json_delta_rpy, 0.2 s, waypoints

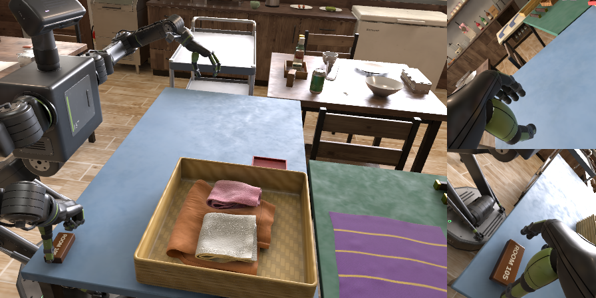R 213 -399 37, 1 0 -100, -7 100 0, 96, tips 15 -12 123, 24 105 124, 7 106 125, -10 40 66, -21 39 60. L 431 395 181, 20 -2 -98, -97 13 -20, 51, tips 15 -14 124, 21 -79 125, 4 -80 125, -13 -81 121, -28 -83 109. Base. Camera 629 -959 667, -7 85 -52, 99 11 5

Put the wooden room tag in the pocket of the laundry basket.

{"right": {"position": {"x": 0.7, "y": 0.1, "z": -15.1}, "thumb": {"thumb_x": -0.1, "thumb_y": 0.5, "thumb_z": 0.8}, "index": {"index_x": 0.1, "index_y": 0.2, "index_z": -0.1}, "middle": {"middle_x": -0.2, "middle_y": -0.5, "middle_z": 0.1}, "ring": {"ring_x": -0.1, "ring_y": 0.5, "ring_z": 0.6}, "little": {"little_x": -0.1, "little_y": 0.2, "little_z": -0.1}}, "left": {"position": {"x": 0.8, "y": 0.2, "z": -0.4}, "rotation": {"roll": -0.1, "pitch": 0.1, "yaw": 0.0}, "thumb": {"thumb_x": 0.1, "thumb_y": -0.5, "thumb_z": 0.0}, "index": {"index_x": -0.1, "index_y": 0.6, "index_z": 0.0}, "middle": {"middle_x": 0.1, "middle_y": 1.6, "middle_z": 0.0}, "ring": {"ring_x": 0.0, "ring_y": -0.2, "ring_z": 0.0}, "little": {"little_x": 0.1, "little_y": 0.7, "little_z": 0.0}}, "base": {"forward": -0.4, "left": 0.1, "turn_left": 0.0}}
